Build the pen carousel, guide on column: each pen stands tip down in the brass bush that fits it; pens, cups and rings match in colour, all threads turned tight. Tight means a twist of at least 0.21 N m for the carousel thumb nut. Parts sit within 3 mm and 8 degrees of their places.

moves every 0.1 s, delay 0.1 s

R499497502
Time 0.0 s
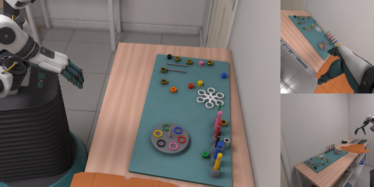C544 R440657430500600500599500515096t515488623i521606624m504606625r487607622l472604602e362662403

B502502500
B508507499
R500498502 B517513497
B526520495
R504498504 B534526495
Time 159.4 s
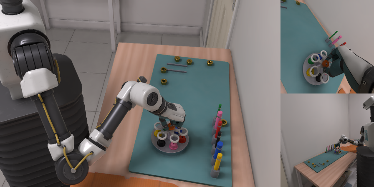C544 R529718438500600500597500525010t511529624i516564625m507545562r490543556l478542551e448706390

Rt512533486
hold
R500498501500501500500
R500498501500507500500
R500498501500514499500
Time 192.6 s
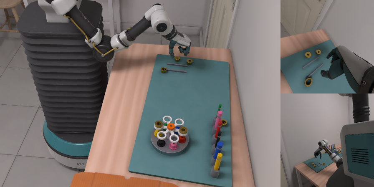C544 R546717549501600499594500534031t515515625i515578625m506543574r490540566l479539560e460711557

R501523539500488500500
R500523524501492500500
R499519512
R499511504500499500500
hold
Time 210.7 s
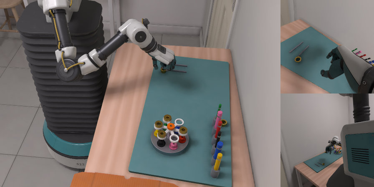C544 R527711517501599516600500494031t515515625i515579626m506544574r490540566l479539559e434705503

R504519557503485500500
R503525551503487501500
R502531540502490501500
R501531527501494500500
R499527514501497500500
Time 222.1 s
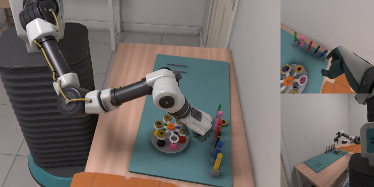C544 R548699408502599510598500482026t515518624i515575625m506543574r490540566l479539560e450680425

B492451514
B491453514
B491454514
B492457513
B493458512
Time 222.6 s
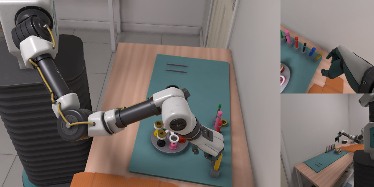C544 R553699391502599510599500487026t515518624i515575625m506543574r490540566l479539560e454680403

B493461512
B493464511
B494466510
B494469509
B495473508
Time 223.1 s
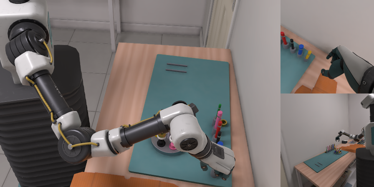C544 R557699379501599510600500490026t515518624i515575625m506543574r490540566l479539560e458680386

B496478507
B497481506
B497485505
B498489504
B499494502
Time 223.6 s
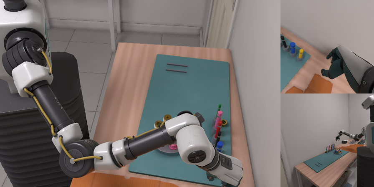C544 R560699372501599510600500493026t515518624i515575625m506543574r490540566l479539560e461680378

hold
hold
hold
hold
R499498499e501501499
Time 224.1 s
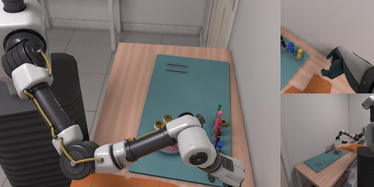C544 R560699371501599510600500493026t515518624i515575625m506543574r490540566l479539560e461680377

Re502503498
R498497501e503506497
Re503507496
Re504508496
Re505510495
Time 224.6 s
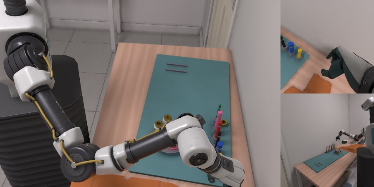C544 R560699371501599510600500493026t515518624i515575625m506543574r490540566l479539560e462683376

R499496500e506511495
Re507512495
Re507512496
Re507513496
R498497501e507513496
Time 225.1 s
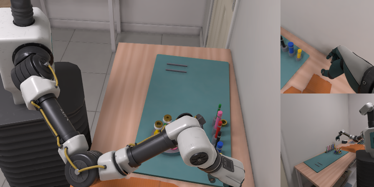C544 R560699371501599510600500493026t515518624i515575625m506543574r490540566l479539560e465689374

R498497501e507513497
Re508513498
R499498501e509514498
Re509513499
Re508511500
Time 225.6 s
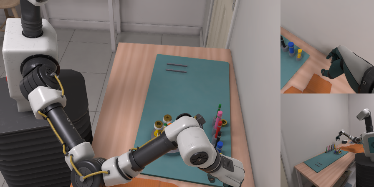C544 R560699371501599510600500493026t515518624i515575625m506543574r490540566l479539560e468695373

R498498501e506508500
Re504507500
hold
hold
hold
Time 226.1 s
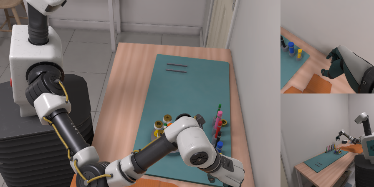C544 R560699371501599510600500493026t515518624i515575625m506543574r490540566l479539560e470698372

hold
hold
hold
R500488504500499500500t500497500i500503500
R501477509500496500500
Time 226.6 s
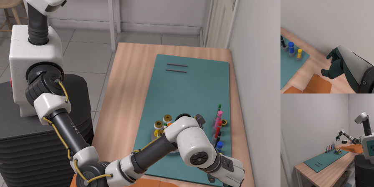C544 R560699371501599510600500493026t515518624i515576625m506543574r490540566l479539560e471698373

R505474524500490500500
R508483537499484500500
R511492547499480500500
R511496548499479500500
R511498548499479500500
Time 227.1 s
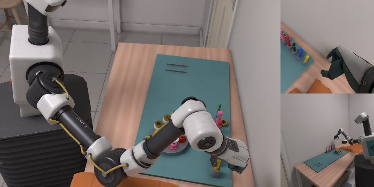C544 R565691388498600509598500518030t515516624i515578625m506543574r490540566l479539560e486699388

R511498548499479500500
R512498549500478500500
R512499549500479500500
R511499548500479499500
R510499548499479499500
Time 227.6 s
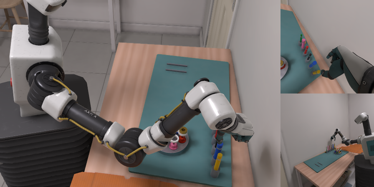C544 R571692410495600508586500551030t515516624i515578625m506543574r490540566l479539560e497697406

R510498548499479499500
R511498548500479500500
R511498548500479500500
R511498548500479500500
R511498548499479499500
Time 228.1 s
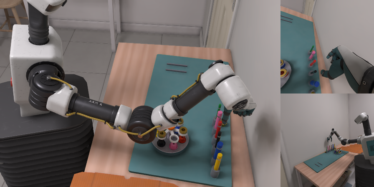C544 R578692433493600505562500578030t515516624i515578625m506543574r490540566l479539560e505688424

R511498547500480499500
R510501544500481499500
R508504540500483499500
R506515533499486499500
R504533524500490499500
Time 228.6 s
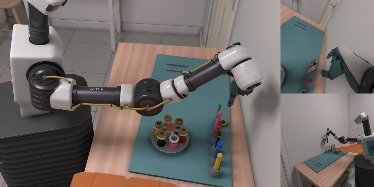C544 R583693451493600503538500593030t515516624i515578625m506543574r490540566l479539560e507672438

R502551515500493499500
R500559509
R499556505500498500500
R498551503
R498540502
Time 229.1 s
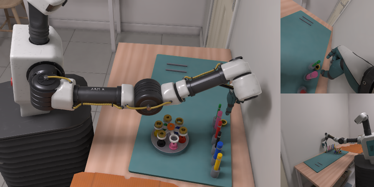C544 R585718457493600502529500596030t515516624i515578625m506543574r490540566l479539560e506685439

R497529501
R497518501500500499500
hold
R498501500
hold
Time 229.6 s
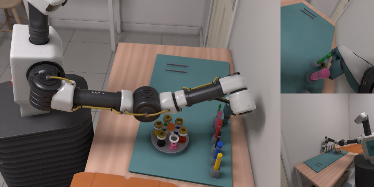C544 R585729458493600502529500596030t515516624i515578625m506543574r490540566l479539560e505690439

hold
R497504501t500505500i500496500
R497511501t500506500i500495500
R497514501
R497511501t500504500i500496500
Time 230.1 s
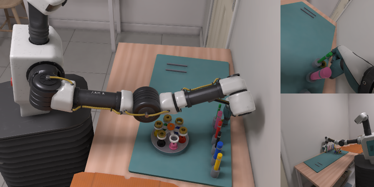C544 R585732457493600502529500596023t515520624i515575625m506543574r490540566l479539560e505691439

R497506501t500503500i500496500
R497503501t500503500i500496500
R497500501t500504500i500496500
Ri500496500
Rt500504500i500496500
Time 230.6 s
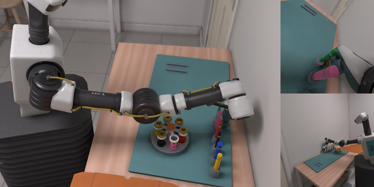C544 R585735458493600502529500596016t515525624i515569625m506543574r490540566l479539560e505692439

Rt500504500i500496500
Rt500502500i500498500
Rt500506498i500494498m500500499r500501498l500500499
Rt500510497i501489497m500500497r500500497l501500497
Rt501512497i502489497
Rt501512497i502488497m500500497r500500497l501500497
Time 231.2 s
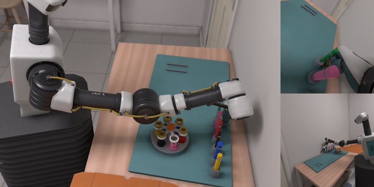C544 R584735458493600502529500596012t515528624i515567625m506544572r490540564l479539558e505692439

Rt501512497m500500497r500500497
Rt501512497m500500497r500500497l500500498
R496498500t501513497i501487497m500500497r500500497l500500498
Rm500500497l500500498
R496498500m500500497r499501497l500501498
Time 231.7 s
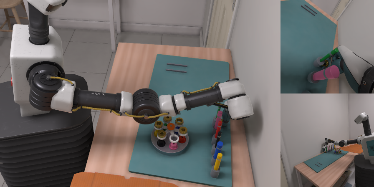C544 R584735457493600502529500596011t515528624i515566625m506544567r491540560l479539554e505693439

Ri502487496m500500497l500501498
hold
Rm500501498r500501499l500501499
R497492500
R497481500
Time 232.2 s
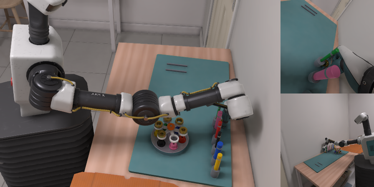C544 R584735457493600502529500596012t515528624i515566625m506544563r490541557l478541552e504694439

R497466500r500501499l500501499
R497452498500501500500
R496443495500502500500
R496440491500503500500
R496441485500505500500
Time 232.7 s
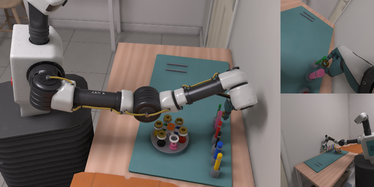C544 R584714455493600502531500595012t515528624i515566625m506545563r490542556l478542551e506686438

R495443478500508500500
R493450470500511500500
R491458461500514500500
R488471454500517500500
R485484451500519500500
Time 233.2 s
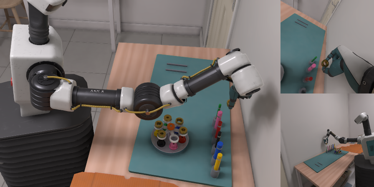C544 R581692440494600503549500587012t515528624i515566625m506545563r490542556l478542551e506682429

R482493454500520501500
R478497461500520501500
R474498467500520500500
R469498475500520500500
R465498482500520500500
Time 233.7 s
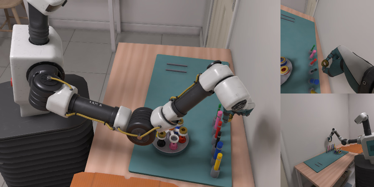C544 R572691422496600505573500569012t515528624i515566625m506545563r490542556l478542551e499697411

R461498491500520501500
R456498498500520501500
R451499505500521501500
R448503510500521500500
R447511515500520500500
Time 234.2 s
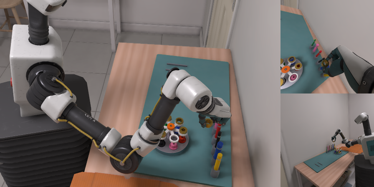C544 R549691420498600506593500537012t515528624i515566625m506545563r490542556l478542551e486709395

R451521517501517500500
R458533516501514501500
R469540513501511501500
R481542509500507501500
R491536505
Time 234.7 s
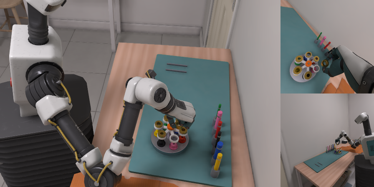C544 R531707427499600507599500515012t515528624i515566625m506545563r490542556l478542551e467717381

R496528503500501500500
R498517502
R499507502
hold
hold
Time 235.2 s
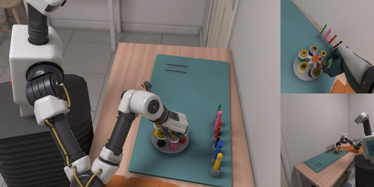C544 R531716427499600507599500514012t515528624i515566625m506545563r490542556l478542551e461720379

hold
R499498501
hold
hold
R501498500
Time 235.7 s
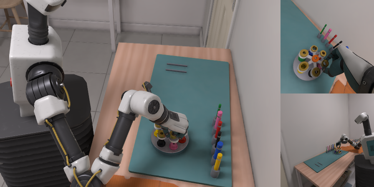C544 R531716427499600507599500514012t515528624i515566625m506545563r490542556l478542551e461719378

R502499499
R502500499
R501501500
R501502500
R500502500
